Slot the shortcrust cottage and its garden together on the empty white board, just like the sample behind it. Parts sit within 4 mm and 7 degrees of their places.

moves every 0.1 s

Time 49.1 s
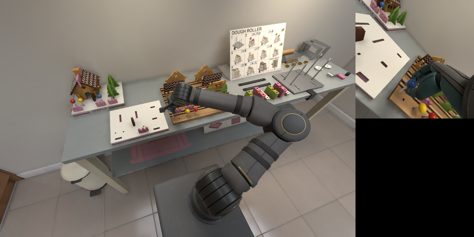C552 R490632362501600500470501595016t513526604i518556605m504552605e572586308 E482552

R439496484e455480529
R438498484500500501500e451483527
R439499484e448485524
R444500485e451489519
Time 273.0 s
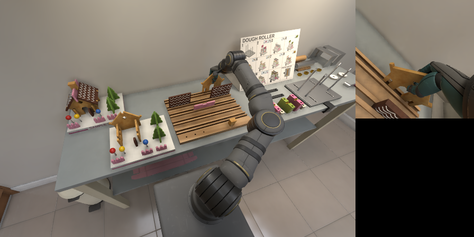C552 R547622419500600500469500595003t513532604i517547605m504547605e570593319 E482552

R480451483e498478494
R469455474
R460465467
R455473463
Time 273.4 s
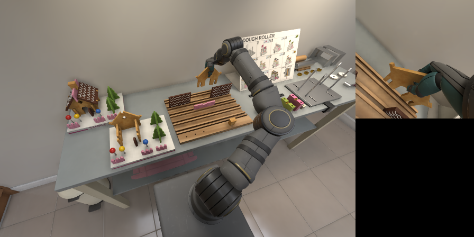C552 R536606410500600501470500595003t513532604i517547605m504547605e570584315 E482552

R452480460e505481484
R451485459e504484485
R450488458e501485488
R450491458e498484489
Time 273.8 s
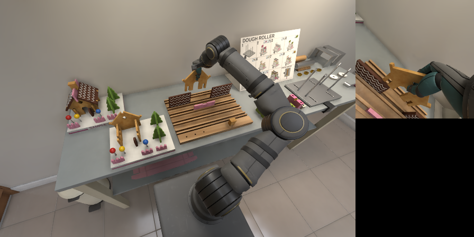C552 R518601395500600501470499595003t513532604i517547605m504547605e572578309 E482552

R450493458e495483491
R450493459e492483494
R450493459e490482496
R450493459e487482498
